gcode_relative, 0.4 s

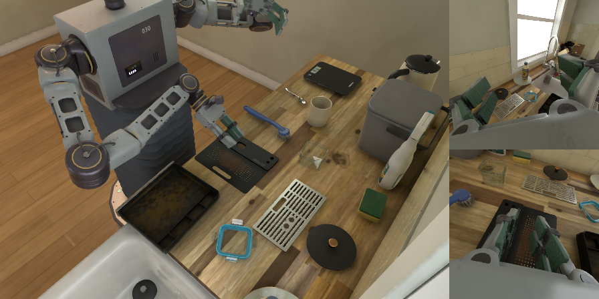R 501 35 96, 81 11 -57, 7 -99 -8, 33. L 517 122 477, 67 -73 -14, -66 -67 33, 112. Camera 979 -555 876, -44 50 -74, 76 65 -1

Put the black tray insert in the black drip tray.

T1 G91 G1 X-1.4 Y28.8 Z-33.4 A-3.5 B-0.1 C-3.7 S33.4
T2 G91 G1 X0.5 Y1.4 Z-0.3
